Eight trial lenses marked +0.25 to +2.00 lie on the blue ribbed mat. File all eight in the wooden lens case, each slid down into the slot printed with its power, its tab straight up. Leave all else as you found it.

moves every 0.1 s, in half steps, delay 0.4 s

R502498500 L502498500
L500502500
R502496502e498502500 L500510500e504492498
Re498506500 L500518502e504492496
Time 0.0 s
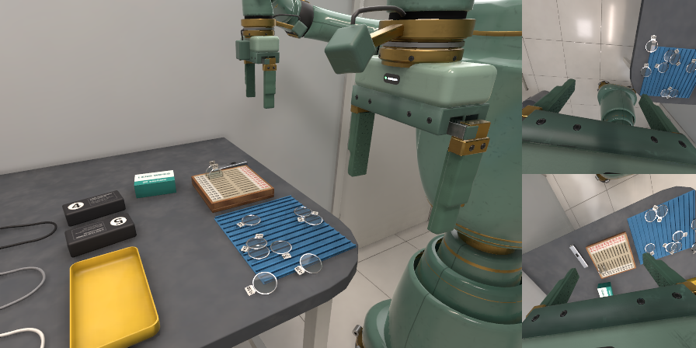C525 R502538427500600501533501406110e529496493 L536540324500600500467500594110e597501289

Re496510500 L500524500e500500496
Re496512498 L500530500e498510494
Re494514498 L502536500e497516492
Re494514498 L502538500e495522492
Re494514498 L500538500e495524492
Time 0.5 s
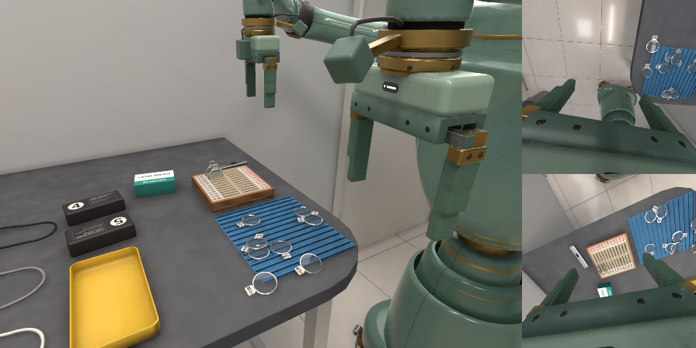C525 R503538427500600501533501406110e528497493 L536542324500600500467500594110e598501288

R502496500e494514496 L502534500e495524492
R502498500e494514496 L502532502e495522492
Re496512496 L502526500e498518494
R500500500e496508498 L502518500e498510494
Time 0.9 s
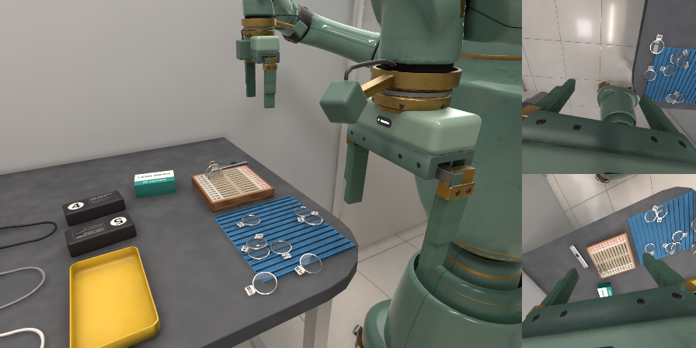C525 R502538427500600501533501406110e527500493 L536550324500600500467500594110e597504287

R502500500e498506498 L504510502e500506498
Le502496500
hold
hold
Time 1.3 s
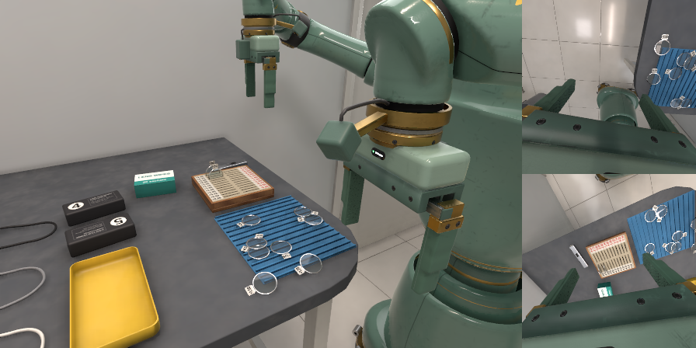C525 R502538427500600501533501406110e526503493 L535557324500600500467500594110e597509285

hold
hold
R501510482500484498500
R499522460502464496500
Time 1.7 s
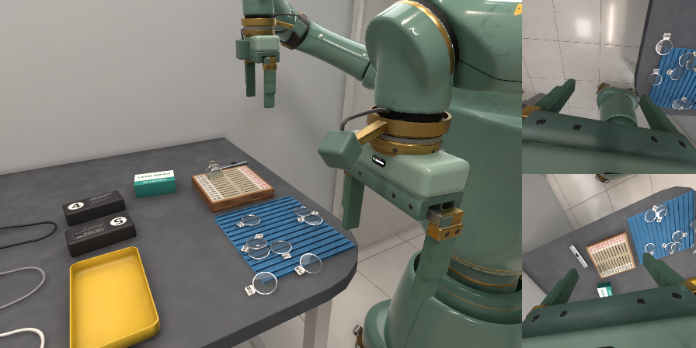C525 R502538427500600501533501406110e526503492 L536558324499600500467500594110e597509285

R497536432504440494500
R495548412506420494500
R496554402508412493500
R498554402510410495500
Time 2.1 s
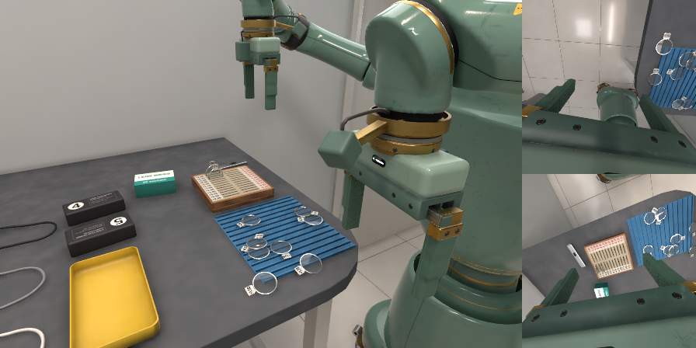C525 R502540424501600501540501409110e525504491 L536558324500600500467500594110e597509285

R498554404510410497500e487536387 L502498500
R499554406510410497500e497534390
R499554406510410499500e505536391
R499556406510410501500e516536396
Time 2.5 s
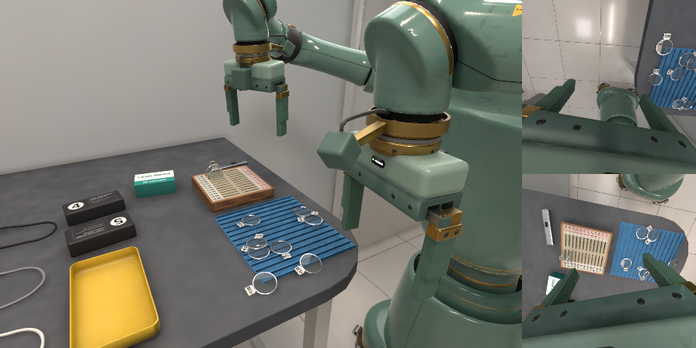C525 R501550406505600508583500445110e518511473 L536558324500600500467500594110e597509285

R499556408508410503500e520546402
R499554412508412505500
R498550426507424508500
R497540442505440508500e522542450
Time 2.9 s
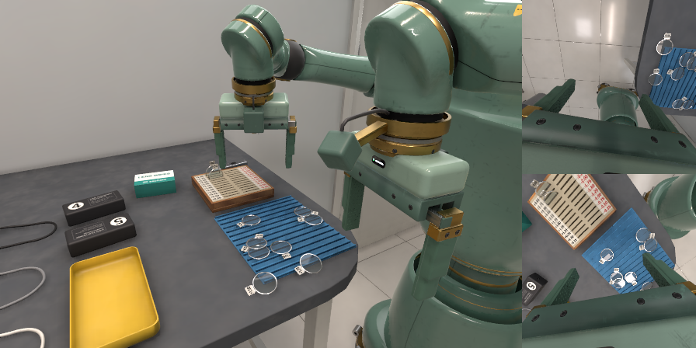C525 R501561386499598517600499507110e517519450 L536558324500600500467500594110e597509285

R499528462502460506500
R500518478500476504500
R499510488500488504500
R498504496500494502500
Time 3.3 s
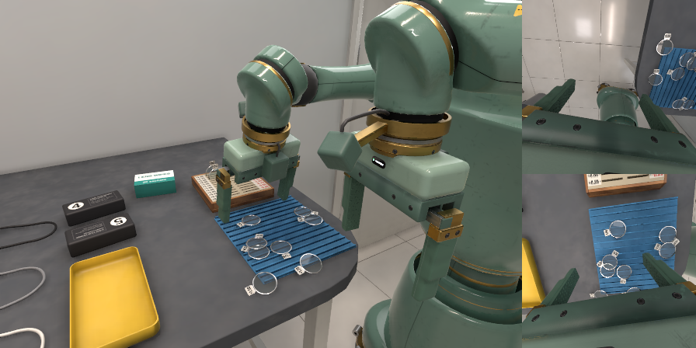C525 R501572369486597519579499562110e522530430 L536558324500600500467500594110e597509285

hold
hold
hold
hold
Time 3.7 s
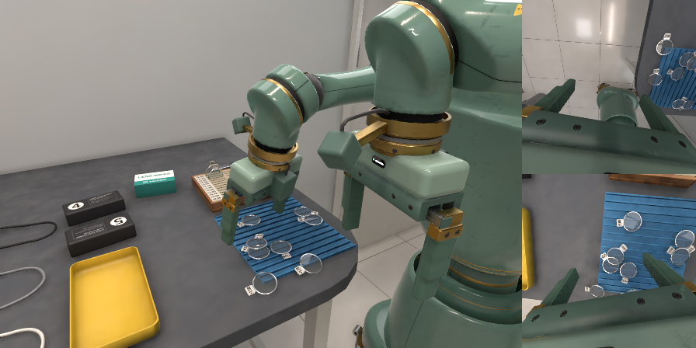C525 R501576364481597518568500574110e525534425 L536558324500600500467500594110e597509285

hold
R502498502
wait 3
R513494511493488491460
R528490524486472479460
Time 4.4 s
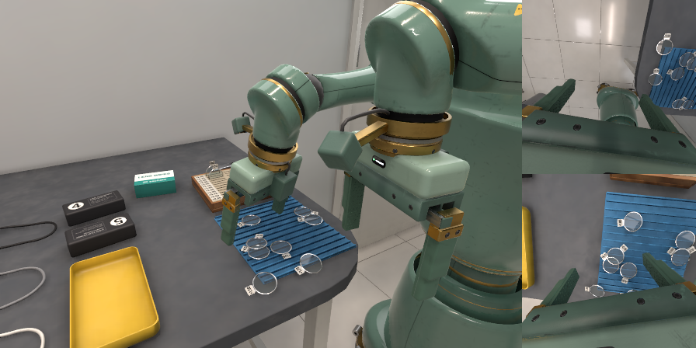C525 R501576365481597517567500574110e525534426 L536558324500600500467500594110e597509285

R547494542481454463460
R563502557478440450500
R571510565483432439460e478538582
R571516567489432439460e485524563
R567522559496442448463e492512547
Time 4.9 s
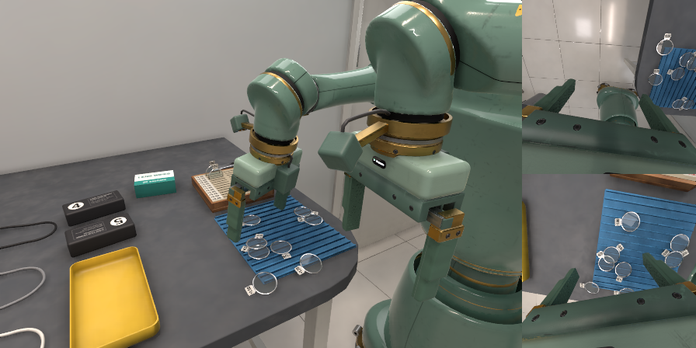C525 R503575367486598512560499580110e522535431 L536558324500600500467500594110e597509285

R554526550501458462500e497510532
R537524533502476478500
R519522517
R509514507
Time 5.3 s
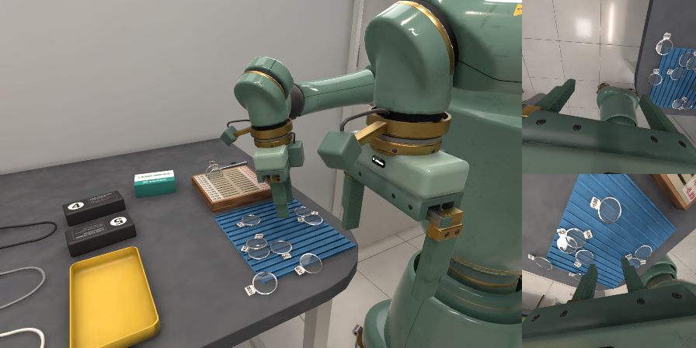C525 R517577379523597502516495599029e517543448 L536558324500600500467500594110e597509285

R504506502
hold
R502500500
hold
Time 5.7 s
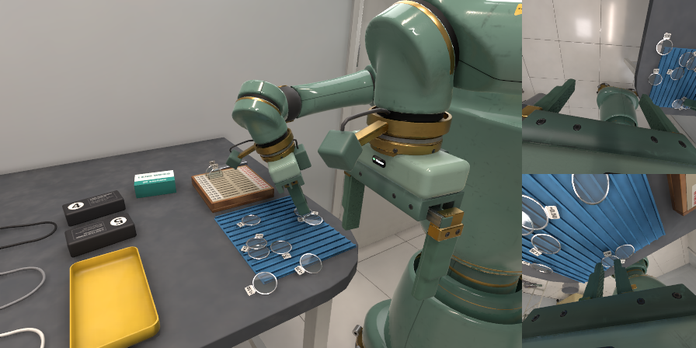C525 R524582387539592508495493600018e517546453 L536558324500600500467500594110e597509285

hold
R500510502
R500520502
R502522502
R502514500
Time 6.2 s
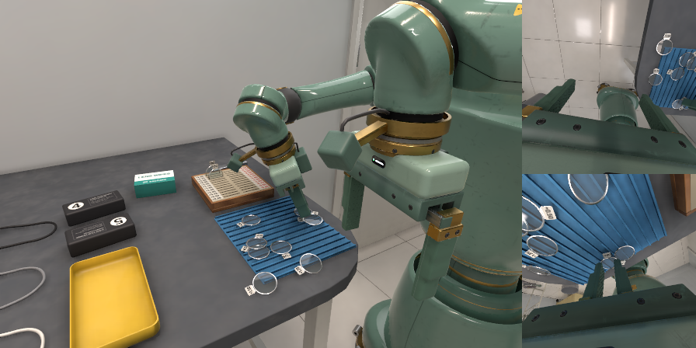C525 R525583387539592508495493600018e517546453 L536558324500600500467500594110e597509285

R502508500
R500504500
hold
hold
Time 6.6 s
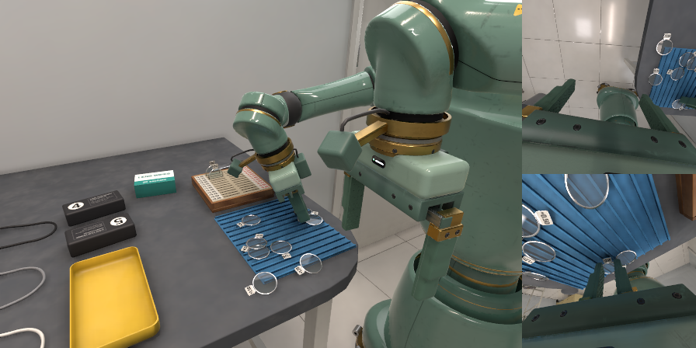C525 R525586387539592508495493600018e517549453 L536558324500600500467500594110e597509285

R500500502502500500493
hold
hold
R502502500
R502502500500500500497
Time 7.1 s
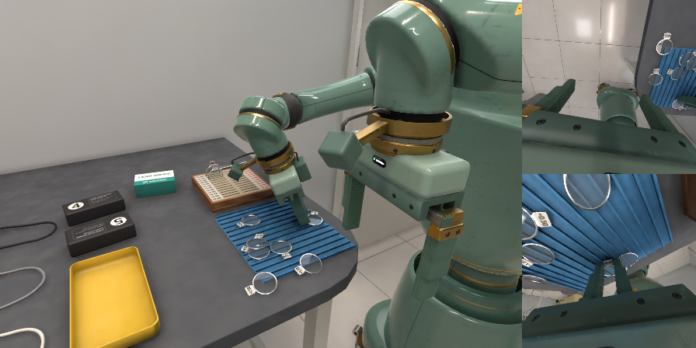C525 R525587387539592508495493600018e517550453 L536558324500600500467500594110e597509285

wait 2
R494480506498502504500
R487458513499508510500
R466442527501524532500
R447442540502542556500
R438450549508552572500
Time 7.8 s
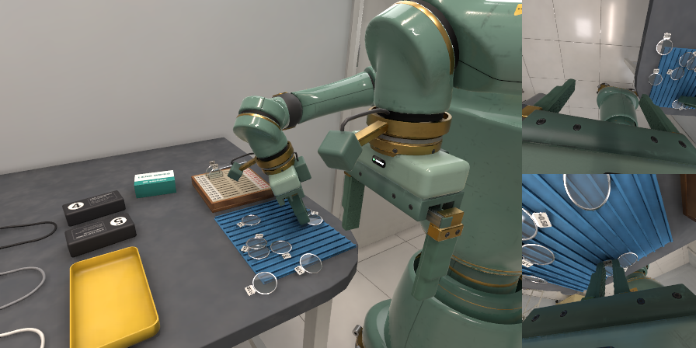C525 R525587387540591509495492600013e517549453 L536558324500600500467500594110e597509285

R438464549516554573500
R437474545524552570500e500426502
R437480545531552568500e504422478
R436486547539552565500
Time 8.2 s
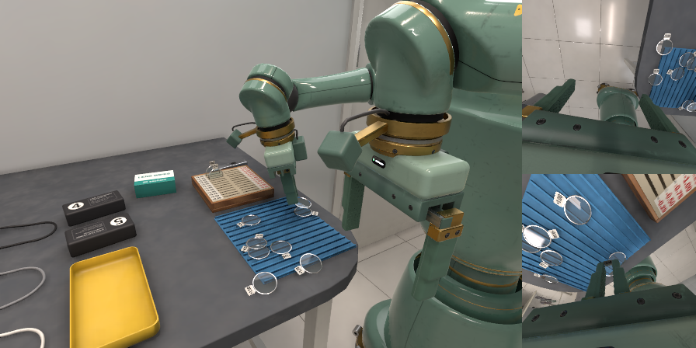C525 R518578392519598504514493599013e515540461 L536558324500600500467500594110e597509285

R432488552547552561500e522406424
R428492556555552556500e531420405
R426492558556550550500
R432498554549540538500
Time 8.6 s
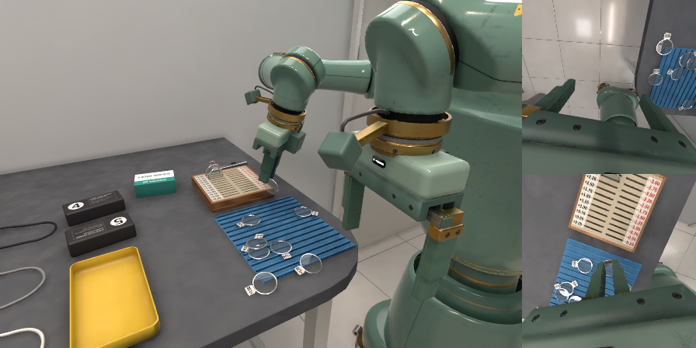C525 R504572402471593521553497585013e515525463 L536558324500600500467500594110e597509285

R441502547538530525500
R462508533521516512500
R481512518
R492510507502500500500
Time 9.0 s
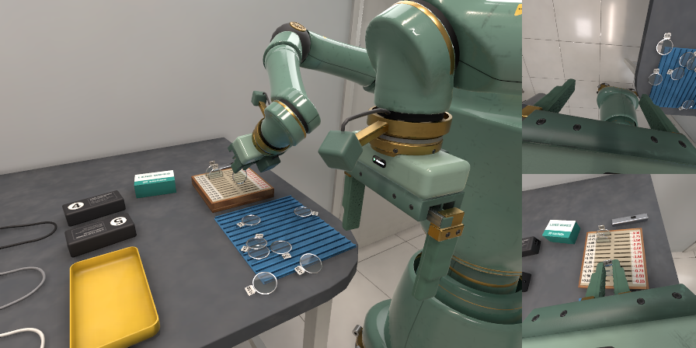C525 R489571414454561565581499558013e520510446 L536558324500600500467500594110e597509285

hold
hold
R502500500
hold
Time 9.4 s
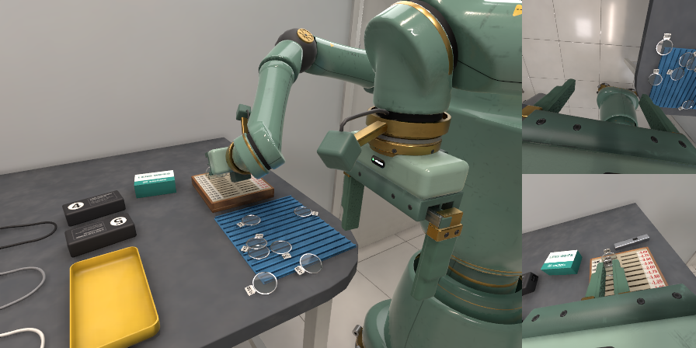C525 R480572421458543580589500546013e522513438 L536558324500600500467500594110e597509285

hold
R498504504502500504500
R497506508505500508500
R499506508
R500504504
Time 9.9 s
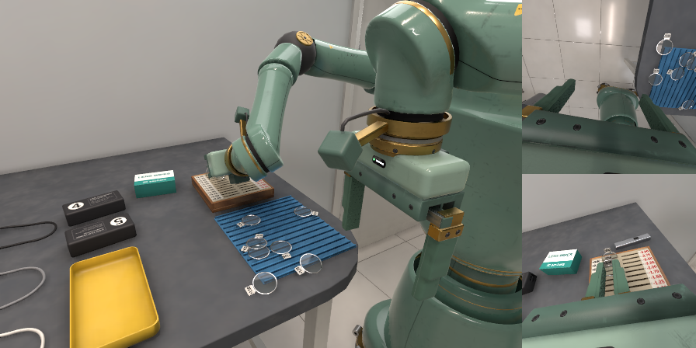C525 R479573421458543580589500546013e521514438 L536558324500600500467500594110e597509285

R502506502
R502508500
hold
hold
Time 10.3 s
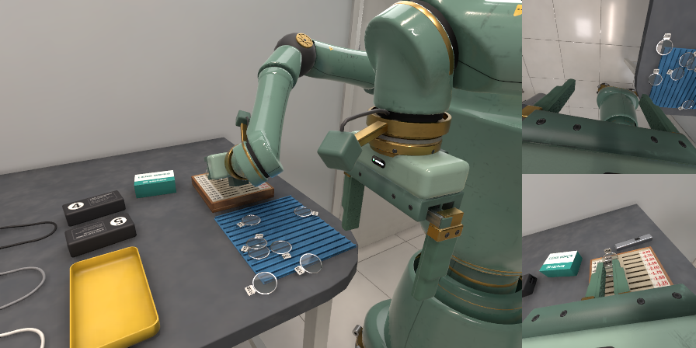C525 R479574422457540581589502546013e521515438 L536558324500600500467500594110e597509285

hold
R500506502
R500512502
R500514500
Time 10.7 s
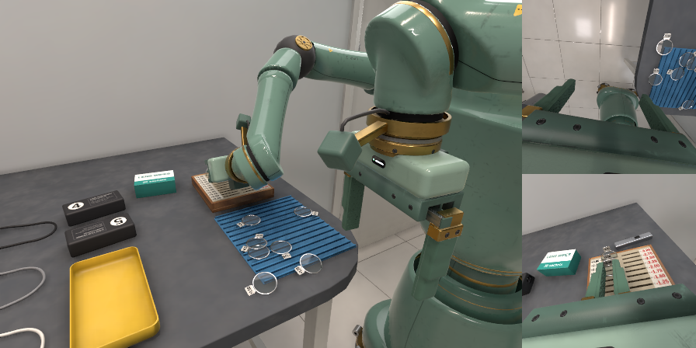C525 R479575422457540581589502546013e521516437 L536558324500600500467500594110e597509285

R502510500
R502506500
hold
hold
